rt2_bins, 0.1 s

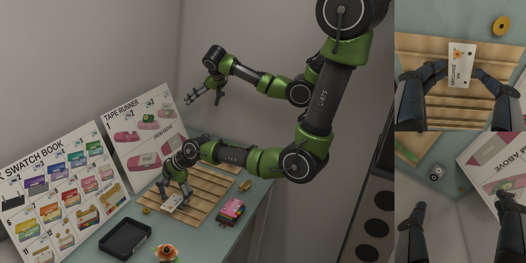R 617 -268 1032, 43 -4 -90, 53 82 22, 126, tips 0 -75 146, 12 74 147, -12 74 147. L 495 160 849, 0 0 -100, 100 1 0, 53, tips 0 35 145, 12 -35 146, -12 -35 147. Base. Camera -7 1119 1675, 37 -81 -46, -88 -46 9

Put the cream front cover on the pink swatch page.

0 128 128 128 128 128 128 0 128 128 128 128 128 128 128 128 128 128 128 127 128 128 128 148 128 128 128 128 128 128 128 128 128 128 128 128
